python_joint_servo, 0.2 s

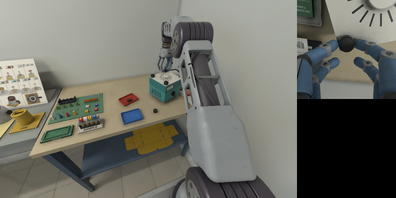R joints 16 52 45 0 83 -116, 1019 -206 168, 0 0 -100, -16 99 0, 26, tips 19 -21 147, 18 22 147, -18 21 146, -18 -21 146. Torso joints 319. Base. Head -19 39. Camera 321 162 503, 74 -26 -63, -33 -94 0
arm.servo_j([0.284, 0.916, 0.779, 0.003, 1.447, -2.019])
arm.gripper.move(0.026)
arm.move_thumb(0.019, -0.021, 0.147)
arm.move_index(0.018, 0.022, 0.147)
arm.move_middle(-0.018, 0.021, 0.146)
arm.move_ring(-0.018, -0.021, 0.146)
torso.move(0.319)
base.move(0.000, 0.000, 0.000)
head.move(-0.334, 0.677)

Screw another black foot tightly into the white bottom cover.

arm.servo_j([0.285, 0.916, 0.779, 0.003, 1.447, -1.985])
arm.gripper.move(0.020)
arm.move_thumb(0.019, -0.018, 0.147)
arm.move_index(0.018, 0.019, 0.146)
arm.move_middle(-0.018, 0.016, 0.146)
arm.move_ring(-0.018, -0.018, 0.146)
